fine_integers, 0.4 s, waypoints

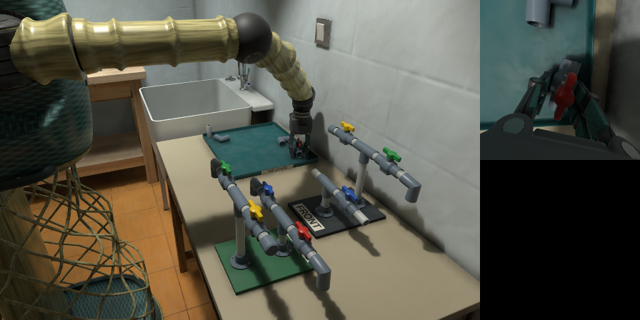R 905 23 26, -1 0 -100, 93 -37 -1, 41. Base. Camera 278 -1031 653, 30 82 -48, 94 -35 -2
90461,2298,2593,-25910,-17661,137,4088,0,0,0

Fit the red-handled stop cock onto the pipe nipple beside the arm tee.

90392,2299,2593,-26070,-17631,143,87,0,0,9
